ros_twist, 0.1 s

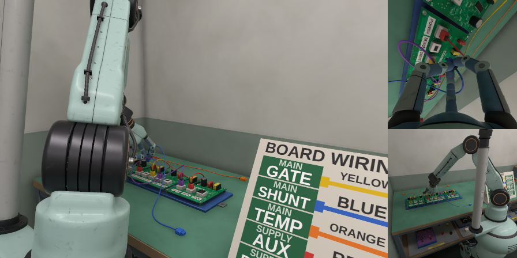R 411 367 103, 57 0 -82, 82 -2 57, 7, tips 0 -6 140, 14 2 144, -14 3 144. Base. Camera -265 -402 401, 77 61 -19, 63 -78 1

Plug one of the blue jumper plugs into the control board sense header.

twist: {linear: {x: -0.028, y: -0.001, z: -0.067}, angular: {x: 0.00, y: 0.00, z: 0.00}}
gripper: {position: 0.006}
thumb: {thumb_x: 0.000, thumb_y: 0.043, thumb_z: -0.023}
index: {index_x: 0.015, index_y: -0.025, index_z: 0.010}
middle: {middle_x: -0.020, middle_y: -0.025, middle_z: 0.010}
cmd_vel: {linear: {x: 0.000, y: 0.000}, angular: {z: 0.00}}
